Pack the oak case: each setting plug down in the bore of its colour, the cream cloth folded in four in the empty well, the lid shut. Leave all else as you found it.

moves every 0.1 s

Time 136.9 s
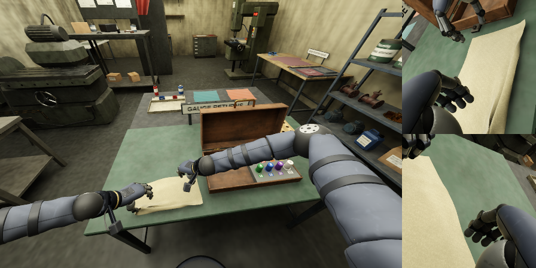C542 R482653335499600503416498555050t515514624i521579625m504579626r488580622l472582609e575567313 L439653306501600504435503424050t515485625i521421625m504421626r487421621l473418609e363567247 E500542

R487499513498479499500e474472507 L509499501497521500500
R489500507498486499500e474478505 L507500501498514500500
R491501504499490499500e468475503 L507500500499510501500e500500506
R491500507500491499500e480490502 L508500500499510501500e503500512
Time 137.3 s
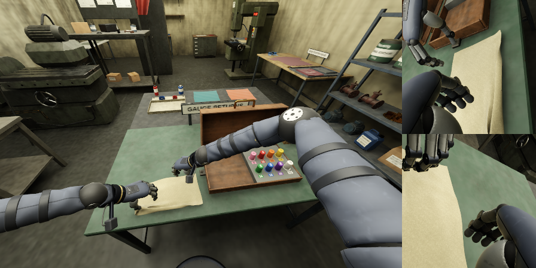C542 R478654338500600501407500537050t515514624i521579625m504579626r488580622l472582609e562556315 L442653306501600501421501438050t515485625i521421625m504421626r487421621l473418609e364567252 E500542

R488501506500489500500e499520500 L509502501499511500500e504497517
R478507500499485500500e502544498 L520505505500514500500e509502528
R469510498499481500500 L530510507500518501500e515506539
R465512495500479500500 L534513509500520501500e521507546
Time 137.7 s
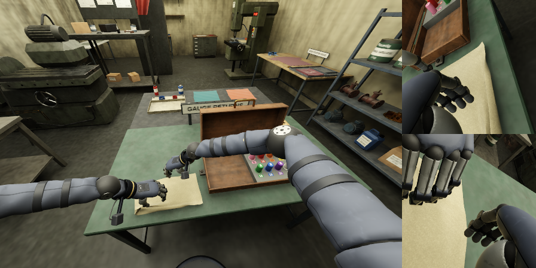C542 R466656338500600499401500512050t515514624i521579625m504579626r488580622l472582609e558570314 L452656308500600500408500461050t515485625i521421625m504421626r487421621l473418609e368567264 E500542

R464511493501480500500 L535513510500521500500e525506547
R474508493501486500500e477528492 L526509507500515499500
R489504496500494501500e491515495 L512503502500506499500
Re499504499 L503500499500501500500
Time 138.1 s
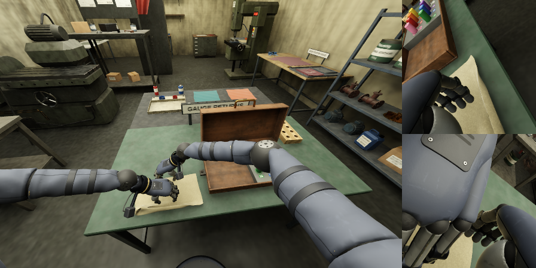C542 R458659336500600500400500495050t515514624i521579625m504579626r488580622l472582609e549581311 L462659310501600500403500478050t515485625i521421625m504421626r487421621l473418609e377569278 E500542

hold
hold
R499506500500498500500 L497507501500498499500
R498517500500495502500e496524491 L495517502500495498500
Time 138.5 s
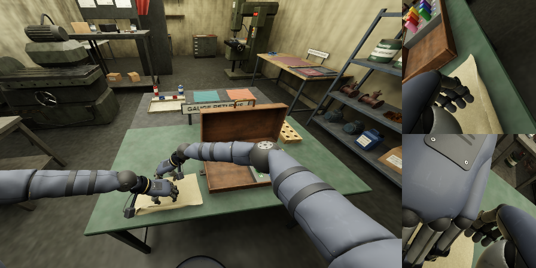C542 R457661336499600500400499493050t515514624i521579625m504579626r488580622l472582609e549582311 L461661311501600500403501475050t515485625i521421625m504421626r487421621l473418609e376570278 E500542

R498521499500494502500e496531487 L495521501501495498500
R500518499500496501500e496525489 L497518500501497499500
R500514499e497518491 L499514500
R500513500e497513492 L500512500
